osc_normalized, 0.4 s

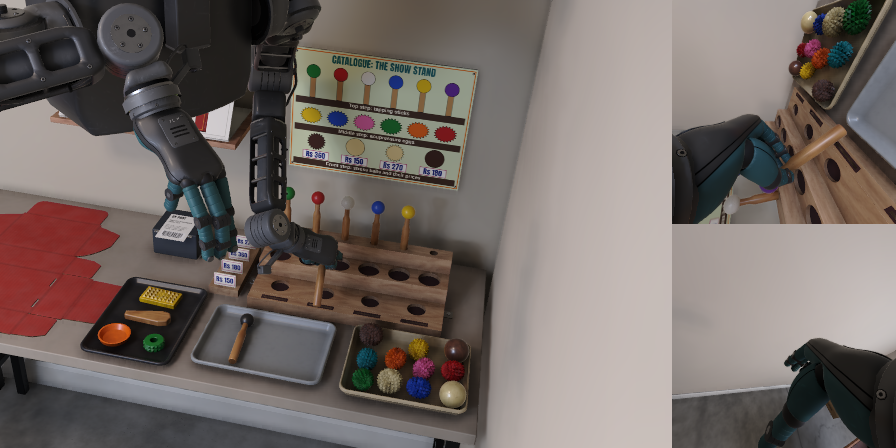R 422 -201 667, 0 0 -100, 100 0 0, 96, tips 15 -12 123, 21 106 124, 4 106 125, -13 107 122. L 39 382 148, -43 53 -73, -77 -64 0, 9, tips 14 -37 125, 21 -61 126, 3 -60 127, -10 -40 66. Base. Camera 1091 -641 1170, -60 60 -53, 68 73 7

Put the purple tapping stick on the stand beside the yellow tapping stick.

[0.000, 0.000, 0.000, 0.000, 0.000, 0.000, -1.00, 0.000, 0.000, 0.000, 0.000, 0.000, 0.000, 0.000, 0.000, 0.000, 0.000, 0.000, 0.000, 0.206, 0.533, 0.182, 0.290, 0.287, 0.046, 1.00, 0.000, 0.000, 0.000, 0.000, 0.000, 0.000, 0.000, 0.000, 0.000, 0.000, 0.000, 0.000, 0.000, 0.000, 0.000]
